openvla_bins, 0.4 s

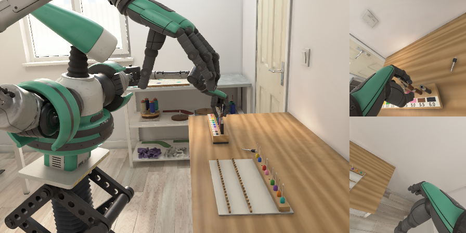R 3 -57 511, 5 96 28, 97 1 -24, 96, tips 15 -12 123, 21 106 124, 4 106 125, -13 107 122, -28 104 102. L 210 -11 1419, 10 95 28, -94 18 -28, 20, tips 15 -29 124, 24 -64 126, 7 -64 125, -10 -40 66, -22 -40 59. Base. Camera 522, -5 -96 -28

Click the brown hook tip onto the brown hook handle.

128 128 128 128 128 128 255 128 128 128 128 128 128 128 128 128 128 128 128 128 128 128 130 128 127 128 124 141 52 128 128 128 128 128 128 128 128 128 128 128 128 128 128 128 128 128 128
